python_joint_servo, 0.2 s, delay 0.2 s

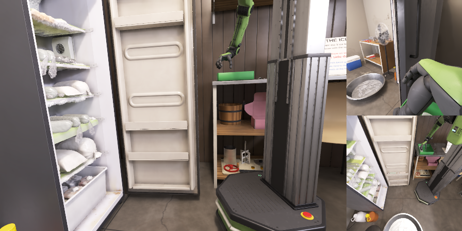R joints -63 55 58 70 70, 43 -456 965, 10 60 -79, 99 4 16, 58, tips 14 10 124, 21 83 125, 4 83 125, -12 83 122. Torso joints 913. Base. Camera 585 840 882, -11 -98 -19, -99 12 -5
arm.servo_j([-1.099, 0.954, 1.016, 1.226, 1.226])
arm.gripper.move(0.058)
arm.move_thumb(0.014, 0.010, 0.124)
arm.move_index(0.021, 0.083, 0.125)
arm.move_middle(0.004, 0.083, 0.125)
arm.move_ring(-0.012, 0.083, 0.122)
torso.move(0.913)
base.move(0.000, 0.000, 0.000)

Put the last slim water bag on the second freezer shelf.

arm.servo_j([-1.031, 0.997, 0.697, 1.312, 1.336])
arm.gripper.move(0.057)
arm.move_thumb(0.015, 0.010, 0.124)
